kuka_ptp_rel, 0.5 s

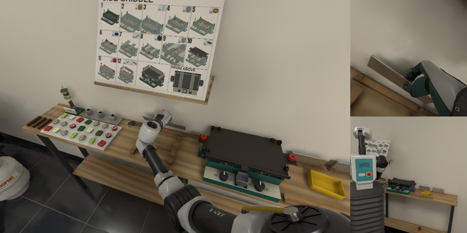R joints 32 -6 59 -67 -53 71, 656 -283 85, 35 -37 -86, 60 -61 51, 0, tips 15 38 124, 23 52 125, 6 52 124, -10 42 56, -22 42 51. Torso joints 391. Base. Head -28 40. Camera 75 -43 662, 67 -36 -65, -47 -88 1

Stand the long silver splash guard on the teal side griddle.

PTP_REL {A1 -1.08, A2 -0.78, A3 9.14, A4 3.53, A5 -2.88, A6 -8.71}
SET_thumb({thumb_x -1.7, thumb_y 0.1, thumb_z -0.8})
SET_ring({ring_x -0.9, ring_y 0.8, ring_z -0.9})
